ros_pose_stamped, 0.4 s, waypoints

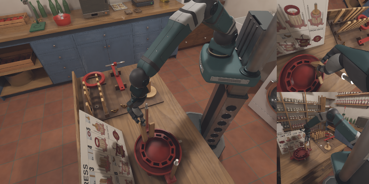R 425 498 170, -48 35 -80, 73 -36 -59, 1, tips 15 36 125, 16 60 125, 7 45 64. Base. Camera 330 876 774, 18 -68 -71, -98 -21 -5
pose: {position: {x: 0.4247, y: 0.4981, z: 0.1703}, orientation: {x: -0.815, y: -0.489, z: 0.122, w: 0.288}}
gripper: {position: 0.0015}
thumb: {thumb_x: 0.0155, thumb_y: 0.0359, thumb_z: 0.1248}
index: {index_x: 0.0160, index_y: 0.0601, index_z: 0.1248}
middle: {middle_x: 0.0069, middle_y: 0.0447, middle_z: 0.0642}
base: {forward: 0.0000, left: 0.0000, turn_left: 0.000}

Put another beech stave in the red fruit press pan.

pose: {position: {x: 0.4048, y: 0.5167, z: 0.1678}, orientation: {x: -0.814, y: -0.489, z: 0.123, w: 0.288}}
gripper: {position: 0.0000}
thumb: {thumb_x: 0.0158, thumb_y: 0.0436, thumb_z: 0.1225}
index: {index_x: 0.0166, index_y: 0.0549, index_z: 0.1238}
middle: {middle_x: 0.0068, middle_y: 0.0448, middle_z: 0.0642}
